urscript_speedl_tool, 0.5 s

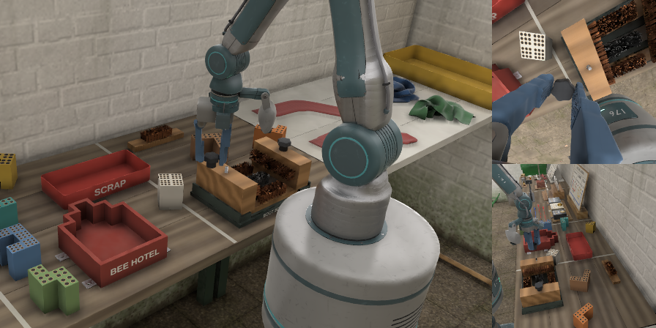R 7 676 1247, 1 100 1, 100 -1 3, 35. Base. Camera 843, 5 48 88, 99 -11 0

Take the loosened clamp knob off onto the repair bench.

speedl(in_tool([-0.128, -0.081, 0.131, -0.02, 0.01, 1.40]), a=5)
rq_move(185)
set_base([0.000, 0.000, 0.000])
